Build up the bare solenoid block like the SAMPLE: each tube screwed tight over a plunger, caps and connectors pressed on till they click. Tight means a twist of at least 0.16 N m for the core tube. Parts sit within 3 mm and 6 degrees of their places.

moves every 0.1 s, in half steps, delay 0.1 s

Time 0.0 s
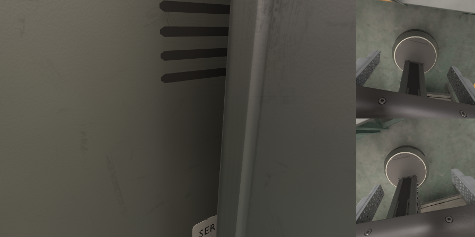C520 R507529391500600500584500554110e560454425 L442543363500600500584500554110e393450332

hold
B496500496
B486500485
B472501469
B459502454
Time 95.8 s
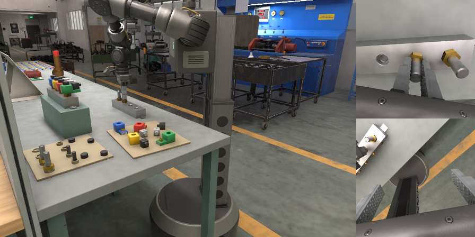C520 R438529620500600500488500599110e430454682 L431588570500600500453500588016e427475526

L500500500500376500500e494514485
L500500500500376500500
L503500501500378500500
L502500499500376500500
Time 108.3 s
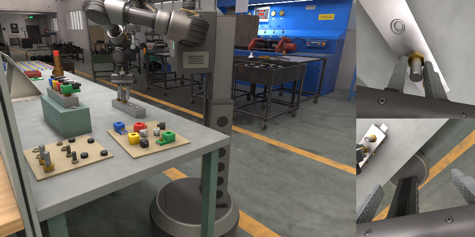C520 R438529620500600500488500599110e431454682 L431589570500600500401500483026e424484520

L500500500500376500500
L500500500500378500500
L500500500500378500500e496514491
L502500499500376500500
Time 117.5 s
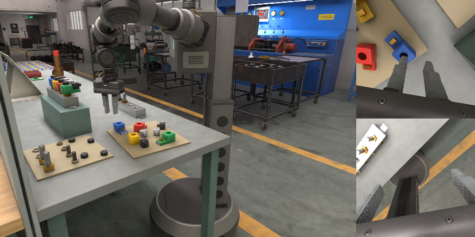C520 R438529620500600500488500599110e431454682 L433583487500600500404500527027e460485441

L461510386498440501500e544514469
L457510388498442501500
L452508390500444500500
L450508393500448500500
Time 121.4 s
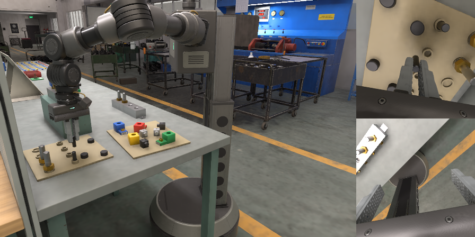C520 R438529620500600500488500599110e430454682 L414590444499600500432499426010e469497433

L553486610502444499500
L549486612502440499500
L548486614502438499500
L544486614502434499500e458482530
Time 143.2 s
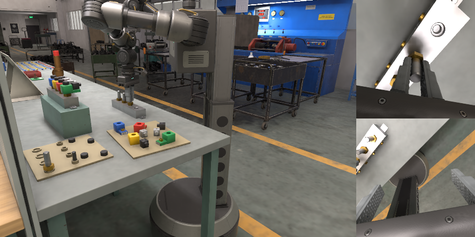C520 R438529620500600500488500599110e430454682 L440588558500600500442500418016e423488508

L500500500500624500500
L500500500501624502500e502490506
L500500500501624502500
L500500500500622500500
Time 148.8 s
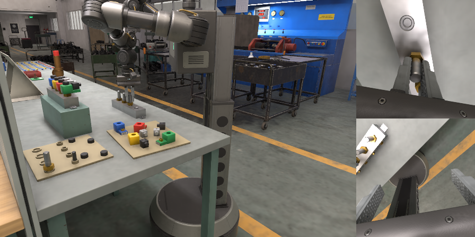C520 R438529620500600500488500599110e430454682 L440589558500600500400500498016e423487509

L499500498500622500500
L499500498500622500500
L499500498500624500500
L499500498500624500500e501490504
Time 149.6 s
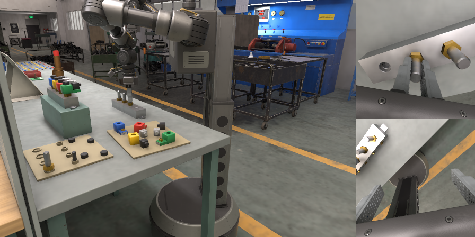C520 R438529620500600500488500599110e430454682 L440589558500600500498500600016e424485510

hold
L500500500500506500500
hold
hold
L500500500500454500510
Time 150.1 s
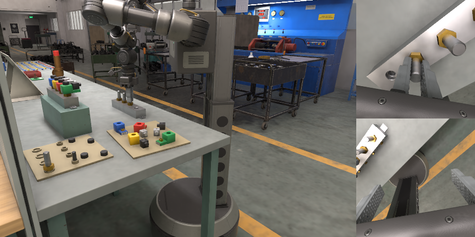C520 R438529620500600500488500599110e431454682 L440589558500600500522500598016e424484511

L500500500500410500500
L500500500500382500500e499504496
L499500498500380500500
L499500498500380500500
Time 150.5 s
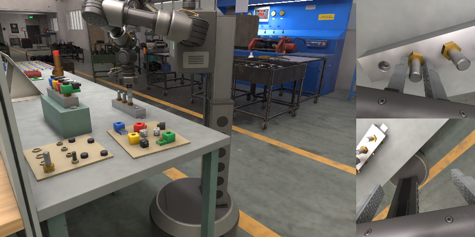C520 R438529620500600500488500599110e431454682 L440589558500600500474500596026e424485510

L500500500500380500500
L500500500500378500500e499504498
L500500500500378500500
L500500500500380500500
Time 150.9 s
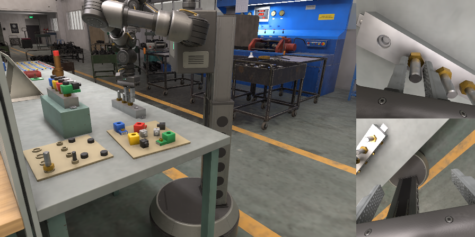C520 R438529620500600500488500599110e430454682 L440589558500600500412500547026e423487509

L503500501501378502500
L502500499500378500500e500504500
L500500500500378500500
L498498501500380500500
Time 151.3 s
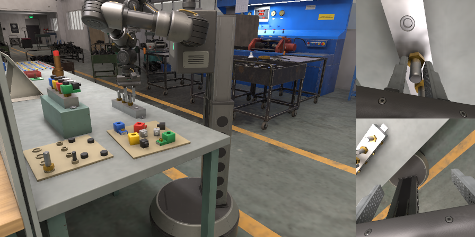C520 R438529620500600500488500599110e430454682 L440589558500600500410500457026e423488509

L500500500500380500500
L500500500500380500500
L502500499500378500500e500504500
L502500499500380500500
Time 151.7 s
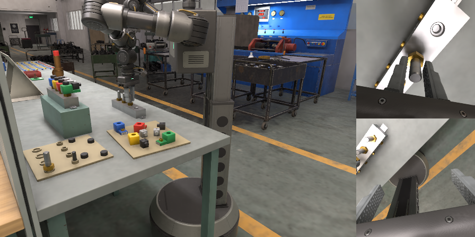C520 R438529620500600500488500599110e430454682 L440589558500600500469500405026e423490508

L500500500500380500500
L500500500500378500500
L500500500500378500500e499502498
L500500500500378500500
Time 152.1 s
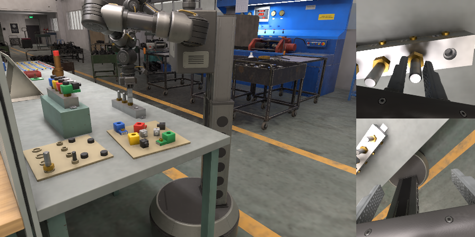C520 R438529620500600500488500599110e430454682 L440589558500600500549500413026e423491507

L500500500500380500500
L500498500500380500500
L500500500500394500474
L500500500500470500500e500498500
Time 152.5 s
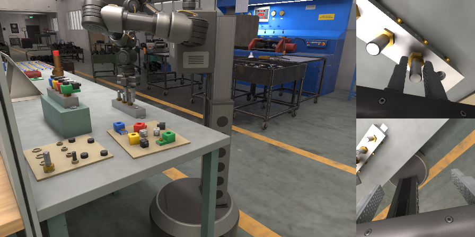C520 R438529620500600500488500599110e431454682 L440589558500600500594500466026e423492507

L500500500500554500500
L502500499500608500500
L500500500500622500500
L500500500500622500500e501488508
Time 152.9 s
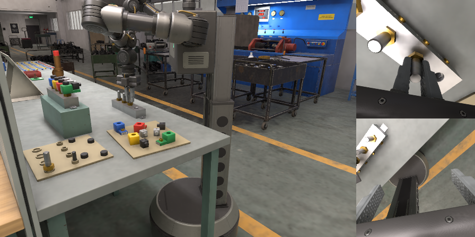C520 R438529620500600500488500599110e431454682 L440589558500600500588500453016e423492507

L500500500498622501500
L500500500498622501500
L500500500500620500500
L500500500500620500500
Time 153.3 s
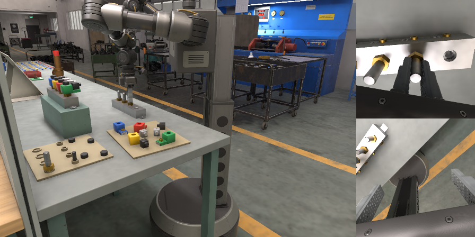C520 R438529620500600500488500599110e430454682 L440589558500600500525500403016e423490508

L500500500500620500500
L500500500500622500500e501488504
L500500500500622500500
L500500500501622502500
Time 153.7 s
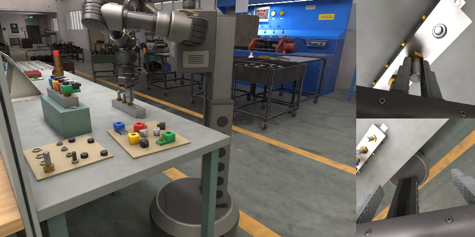C520 R438529620500600500488500599110e430454682 L440589558500600500439500421016e423488509

L500500500501622502500
L500500500500620500500e501490508
L500500500500620500500
L500500500500620500500
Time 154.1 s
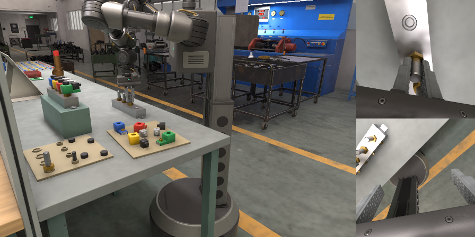C520 R438529620500600500488500599110e430454682 L440589558500600500400500491016e423487510

L499500498500622500500
L499500498500622500500
L500500500500622500500e501490504
L500500500500620500500
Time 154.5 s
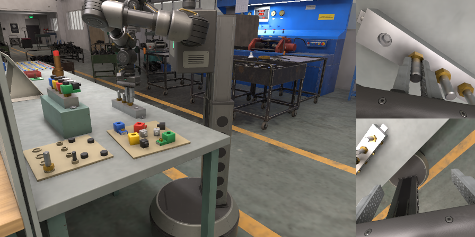C520 R438529620500600500488500599110e430454682 L440589558500600500426500567016e423486510

L500500500500620500500
L500500500500620500500
L500500500500612500500e501490504
L500500500500574500500
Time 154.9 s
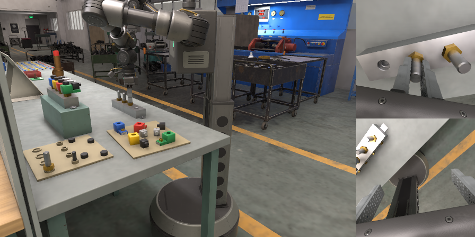C520 R438529620500600500488500599110e430454682 L440589558500600500489500599016e424485511

L500500500500532500500
hold
hold
L500500500500454500510
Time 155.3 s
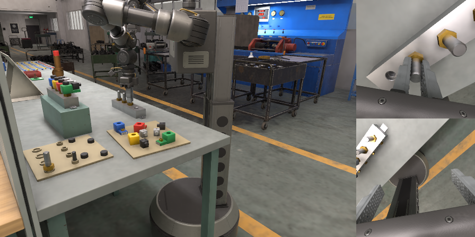C520 R438529620500600500488500599110e430454682 L440589558500600500521500598016e424484511

L500500500500408500500
L500500500500380500500
L500500500500378500500e499504496
L499500498500378500500
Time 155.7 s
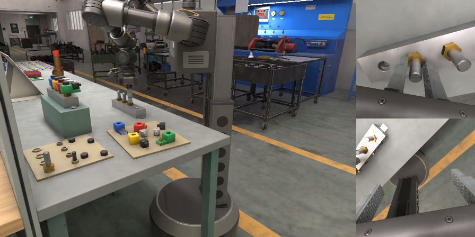C520 R438529620500600500488500599110e430454682 L440589558500600500463500593026e424486510

L500498500500378500500
L500500500500378500500
L500500500501376502500e499504496
L502500499501376502500
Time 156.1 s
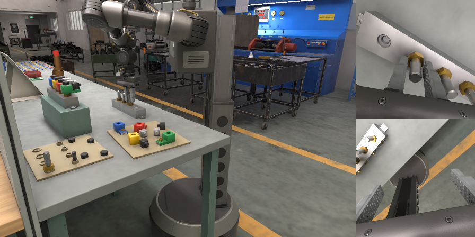C520 R438529620500600500488500599110e430454682 L440589558500600500411500546026e423487509

L502500499500378500500
L500500500500378500500e499506496
L500500500500378500500
L500500500500378500500
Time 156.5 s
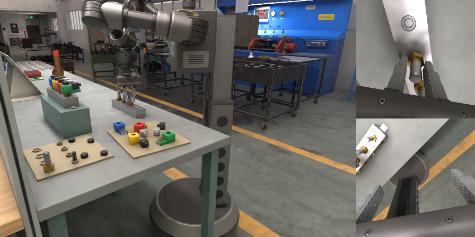C520 R438529620500600500488500599110e430454682 L440589558500600500411500455026e423488509

L500500500500378500500e499504498
L500500500500378500500
L500500500500378500500
L500500500500378500500
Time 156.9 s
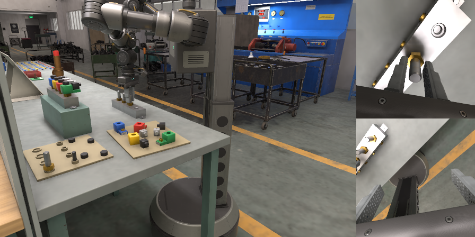C520 R438529620500600500488500599110e430454682 L440589558500600500463500407026e423489508

L500500500500376500500e500504500
L500500500500378500500
L500498500500378500500
L500498500500378500500
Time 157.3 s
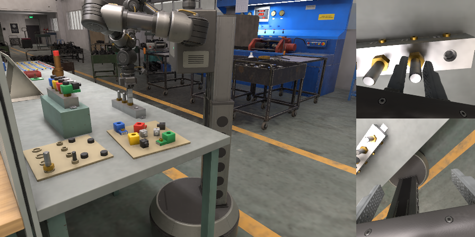C520 R438529620500600500488500599110e430454682 L440589558500600500544500410026e423491508

L500500500500378500500e500504500
L502502499500376500500
L502500499500378500500
L502500499500378500500
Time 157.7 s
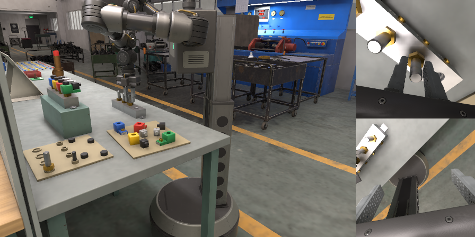C520 R438529620500600500488500599110e430454682 L440589558500600500598500482026e423492507

L500500500500378500500e499504498
L500500500500378500500
L500498500500386500500
L500498500500422500500
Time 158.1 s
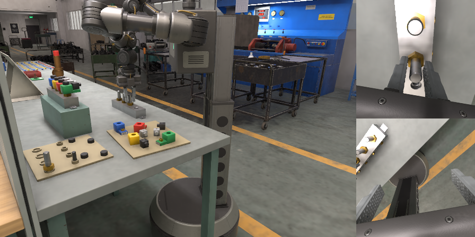C520 R438529620500600500488500599110e430454682 L440589558500600500586500551026e423493507

L500500500
hold
L500500500500500500474
L500500500
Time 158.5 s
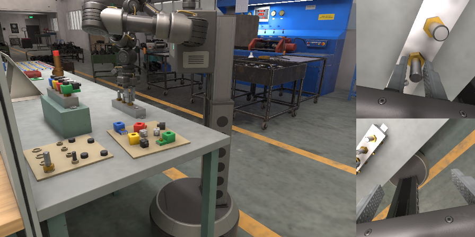C520 R438529620500600500488500599110e430454682 L440589558500600500564500577026e423494506

hold
hold
hold
hold
L500500500500544500500
